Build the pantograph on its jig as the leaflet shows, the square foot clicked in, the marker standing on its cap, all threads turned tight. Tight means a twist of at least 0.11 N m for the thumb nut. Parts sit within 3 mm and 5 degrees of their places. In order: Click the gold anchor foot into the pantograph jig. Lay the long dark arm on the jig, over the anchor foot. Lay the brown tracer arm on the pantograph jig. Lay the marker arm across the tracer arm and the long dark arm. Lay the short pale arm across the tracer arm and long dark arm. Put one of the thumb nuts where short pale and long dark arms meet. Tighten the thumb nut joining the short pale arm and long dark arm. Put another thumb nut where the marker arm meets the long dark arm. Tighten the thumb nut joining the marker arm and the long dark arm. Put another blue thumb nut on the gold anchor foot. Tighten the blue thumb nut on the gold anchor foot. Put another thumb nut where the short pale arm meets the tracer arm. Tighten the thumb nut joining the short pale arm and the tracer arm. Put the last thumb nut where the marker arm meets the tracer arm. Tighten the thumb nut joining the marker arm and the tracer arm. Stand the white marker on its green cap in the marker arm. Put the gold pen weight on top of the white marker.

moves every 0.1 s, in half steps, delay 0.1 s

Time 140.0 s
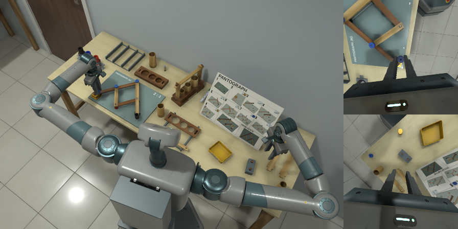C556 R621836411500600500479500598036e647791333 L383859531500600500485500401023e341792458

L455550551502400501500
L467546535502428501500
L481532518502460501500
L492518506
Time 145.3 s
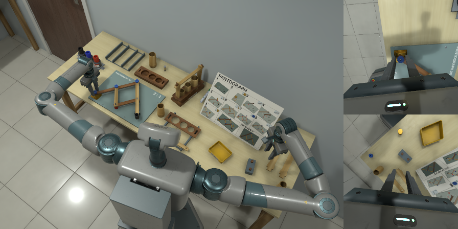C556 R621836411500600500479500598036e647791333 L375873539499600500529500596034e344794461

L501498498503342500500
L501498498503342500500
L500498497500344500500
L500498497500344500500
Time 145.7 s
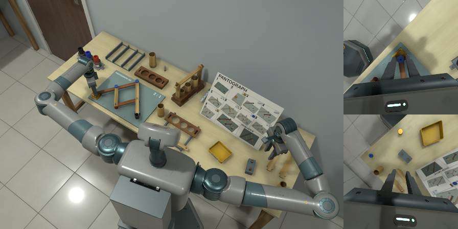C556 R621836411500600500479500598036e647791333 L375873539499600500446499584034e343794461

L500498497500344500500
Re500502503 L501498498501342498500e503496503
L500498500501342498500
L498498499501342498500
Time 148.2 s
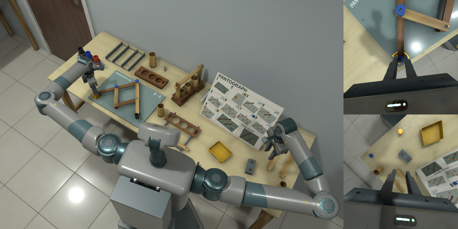C556 R621836411500600500479500598036e647791333 L375873539500600500538501408024e343793461

L498498499500640500500
L498498499500652500500
Re500502503 L498498499499656502500e503498505
L498498499499658502500
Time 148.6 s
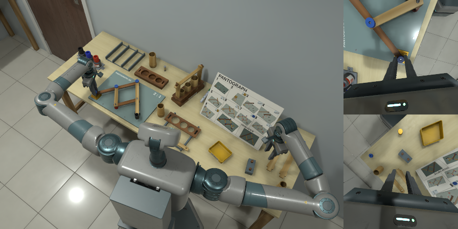C556 R621836411500600500479500598036e647791333 L375873539500600500463500407024e343794461

L498498499499658502500
L498498499499658502500
L498498499499658502500
L498498499499658502500e503498508
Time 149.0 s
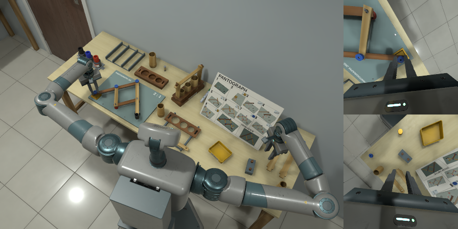C556 R621836411500600500479500598036e647791333 L375873539500600500405500468024e343794461

L498498499499658502500
L498498499500658503500
L498498499500658503500
L500498500500656503500
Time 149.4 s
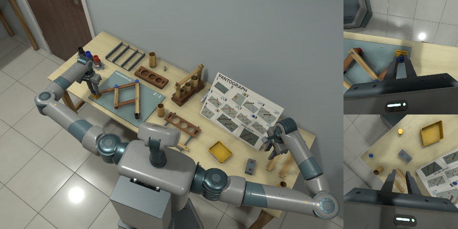C556 R621836411500600500479500598036e647791333 L375873539500600500414500550023e343794461

Re500502503 L500498500500656503500e503496505
L500498500500656503500
L500498500502658501500
L500498500502658501500
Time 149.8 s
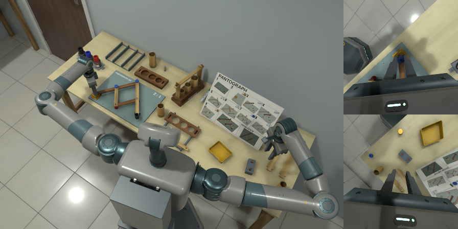C556 R621836411500600500479500598036e647791333 L375873539499600499481500598023e344794461

L500498500500648500500
L500498500500632500500
L501498498500606500500
L501498498502580501500e499496502
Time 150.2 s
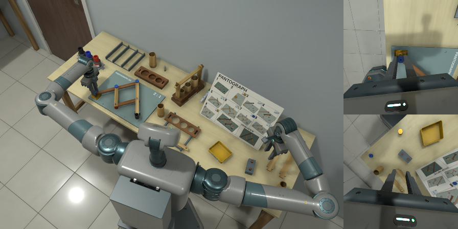C556 R621836411500600500479500598036e647791333 L375873539499600500553501585023e344794461

L501498498502552501511
hold
hold
hold
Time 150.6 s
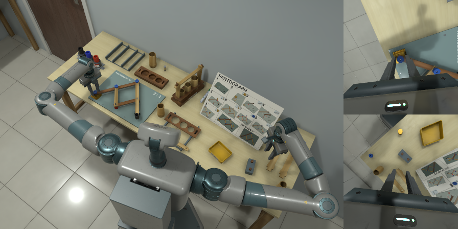C556 R621836411500600500479500598036e647791333 L375873539498600501570501571034e344794461

L497498497501476498500
L497498497501430498500
L498498499501386498500
L500498497500360500500
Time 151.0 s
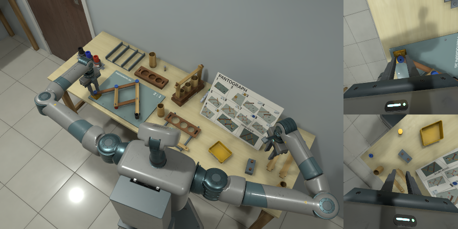C556 R621836411500600500479500598036e647791333 L375873539499600501548500587034e343794461

Re500502503 L501498498500350500500e505496507
L500498497500346500500
L500498497501344498500
L500498497501344498500
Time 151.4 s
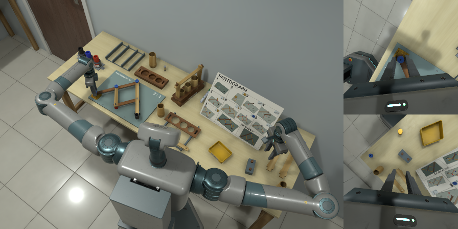C556 R621836411500600500479500598036e647791333 L375873539499600500469500595034e344794461

L500498497501344498500
L501498498500344500500
Re500502503 L501498498500344500500e503496505
L501498498500344500500
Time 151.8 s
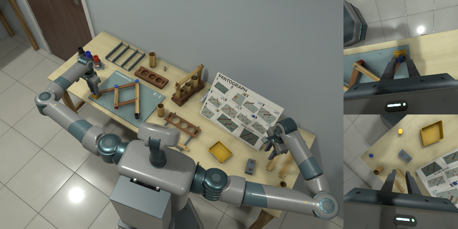C556 R621836411500600500479500598036e647791333 L375873539499600500408499539034e344794461

L500498497500344500500
L500496497501344498500
L500498497503344500500
Re500502503 L500498500503346500500e502498501
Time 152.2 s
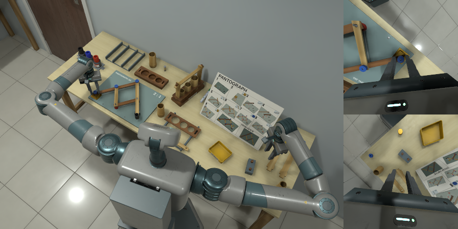C556 R621836411500600500479500598036e647792333 L375873539500600500410500457034e343794461

L500498500500346500500
L500498500501344498500
L500498497501344498500
L500498497501344498500
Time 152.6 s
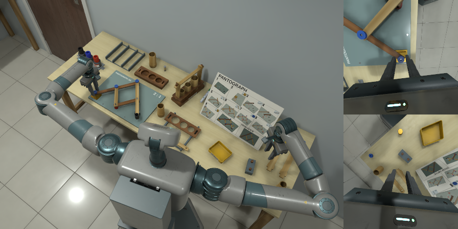C556 R621836411500600500479500598036e647792333 L375873539500600500472500404034e343794461

Re500502503 L500498497500344500500e502496501
L500498497500344500500
L501498498500370500500
L500498500500416500500
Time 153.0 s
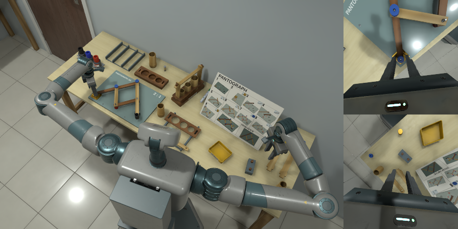C556 R621836411500600500479500598036e647792333 L375873539500600500552500415034e343794461

hold
L498498499502486501500
hold
hold
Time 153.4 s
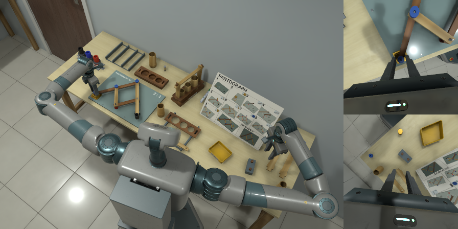C556 R621836411500600500479500598036e647792333 L375873539499600500566501425034e343794461

hold
L500496497501500498478
hold
hold
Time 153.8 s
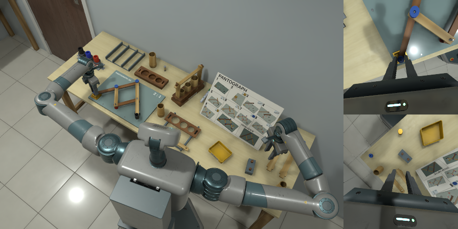C556 R621836411500600500479500598036e647792333 L375873539500600501566501425023e343794461

hold
L500498500500508500500
L501498498500546500500
L501498498500594500500
L500498497498630499500
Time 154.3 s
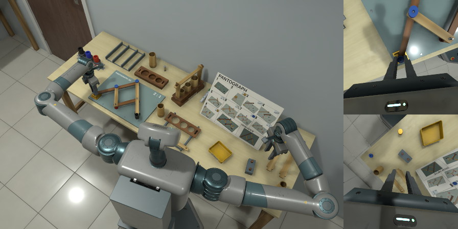C556 R621836411500600500479500598036e647792333 L375873539499600501558501418023e343794461

L500498497497648500500
L500498497497654500500
L498498499499656502500e503498508
L498498499499658502500
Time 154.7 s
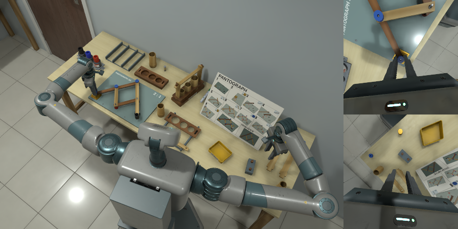C556 R621836411500600500479500598036e647792333 L375873539500600501483501401023e343794460

L498498499499658502500
L498498499499658502500
L498498499499658502500
L498498499499656502500e503496508
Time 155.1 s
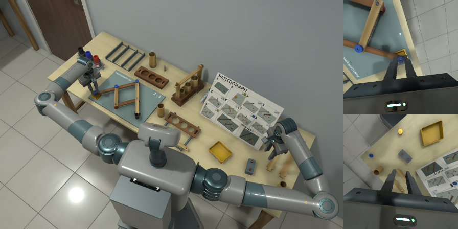C556 R621836411500600500479500598036e647792333 L375873539501600500414501448023e343795461

L498498499500656503500
L498498499500656503500
L498498499500658503500
L498498499500658503500
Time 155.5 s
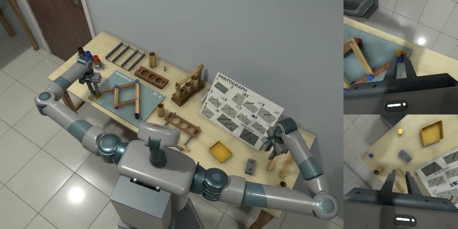C556 R621836411500600500479500598036e647792333 L375873539500600500405501530023e343794461

L498498499500658503500e502496507
L500498500500658503500
L500498500500658503500
L500498500502658501500
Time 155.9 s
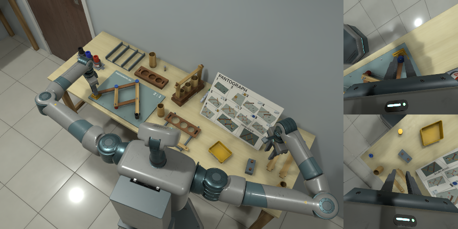C556 R621836411500600500479500598036e647792333 L375873539499600499461500592023e344794461

L500498500502656501500
L500498500500654500500
L498498499502640501500
L498498499500622500500e499496502
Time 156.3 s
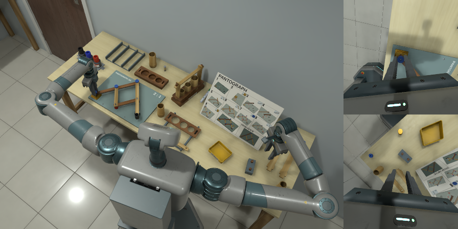C556 R621836411500600500479500598036e647792333 L375873539499600500543501590023e344795461

L498498499500592500500
L498498499500566500511
hold
L500498497501518498500
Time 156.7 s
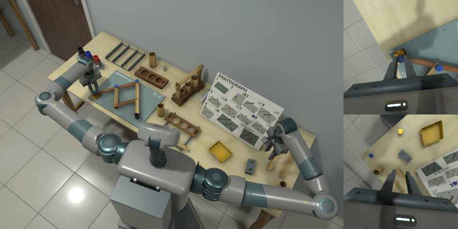C556 R621836411500600500479500598036e647792333 L375873539499600500581501558034e344794461

hold
L501498498500494500500
L501498498502454501500
L501498498502410501500
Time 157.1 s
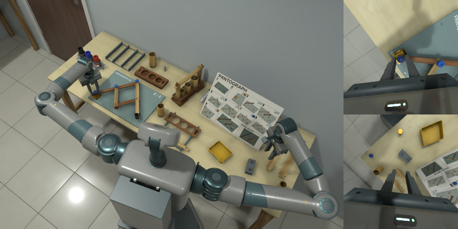C556 R621836411500600500479500598036e647792333 L375873539499600500583500556034e343794461

L500498497502372501500
L498498499501356498500
L498498499501350498500e503498505
L498498499501348498500
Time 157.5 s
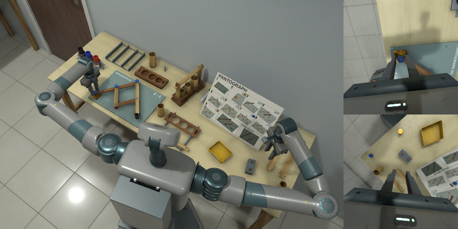C556 R621836411500600500479500598036e647792333 L375873539499600500532500595034e343795461

L500496497500348500500
L500498497500346500500
L501498498500346500500
L501498498500346500500e502498504
